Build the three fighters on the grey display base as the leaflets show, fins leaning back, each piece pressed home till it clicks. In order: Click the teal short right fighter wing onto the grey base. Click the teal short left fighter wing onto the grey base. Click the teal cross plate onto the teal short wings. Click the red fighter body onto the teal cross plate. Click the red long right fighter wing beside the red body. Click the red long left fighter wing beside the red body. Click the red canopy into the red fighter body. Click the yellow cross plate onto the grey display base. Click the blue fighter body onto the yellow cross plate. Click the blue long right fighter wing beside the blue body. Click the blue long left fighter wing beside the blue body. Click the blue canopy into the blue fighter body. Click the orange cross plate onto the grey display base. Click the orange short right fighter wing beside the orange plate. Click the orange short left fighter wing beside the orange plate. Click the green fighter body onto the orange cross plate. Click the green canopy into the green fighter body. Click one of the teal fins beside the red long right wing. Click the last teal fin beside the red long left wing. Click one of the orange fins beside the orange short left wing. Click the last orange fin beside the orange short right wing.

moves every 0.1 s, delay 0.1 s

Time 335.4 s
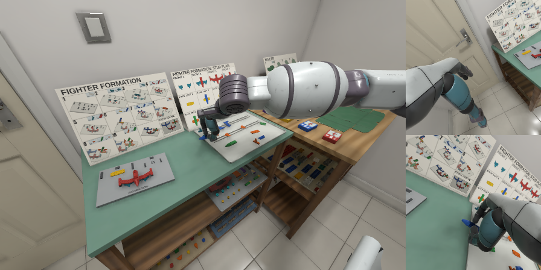C535 R506597378501600503458497591001t524542634i527573636m508555579e633534336 L380554258500600500556500417119t522514652i530370654m506370654e361540133 E466536

R454501484499469501500e480491514
R453500483499469501500e476489516
R452500482499470501500e470490518
R450500482498470501500e465492520
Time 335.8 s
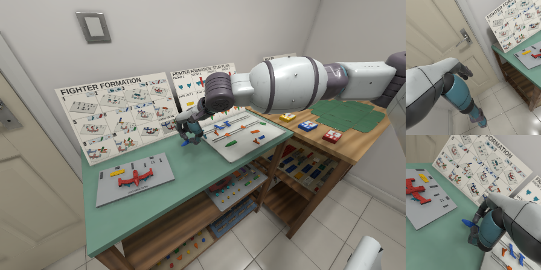C535 R487597371500600502423499563001t524542634i527573636m508555579e623530343 L380554258500600500556500417119t522514652i530370654m506370654e361540133 E466536

R449501482498469501500e462490520
R448500482498469501500
R447501481499470500500
R445500481499471500500e447495520
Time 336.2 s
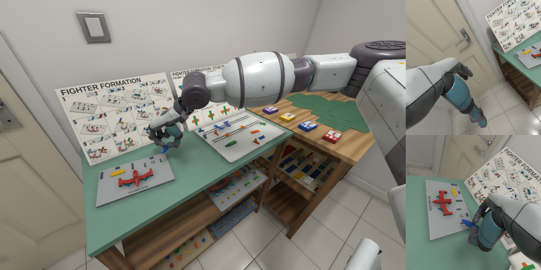C535 R466597363500600501403500524001t524542634i527573636m508555579e606526351 L380554258500600500556500417119t522514652i530370654m506370654e361540133 E466536

R445501481499473500500e443500519
R445500481499475501500e443504517
R447502480499476500500e441509514
R449507481500479500500e442511511 Le500501500
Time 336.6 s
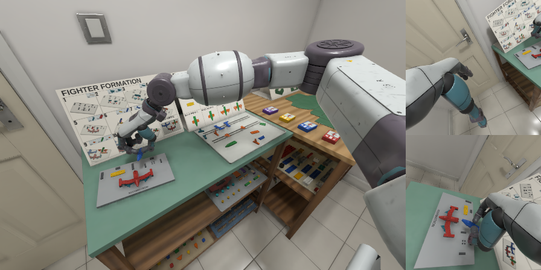C535 R443597355501600500401501486001t524542634i527573636m508555579e583526359 L380554258500600500556500417119t522514652i530370654m506370654e361540133 E466536

R452511482500482500500e445512507
R462517486500487501500e456513504 Le501496497
R476525490499491501500e470518503
R489525496500495500500
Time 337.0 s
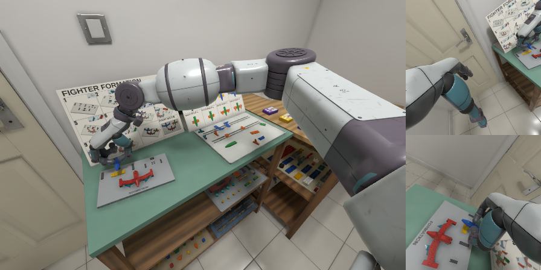C535 R425604348501600501407502463001t524542634i527573636m508555579e560530363 L380555258500600500556500417119t522514652i530370654m506370654e361540133 E466536

R496517500
R500510499500500501500
hold
hold
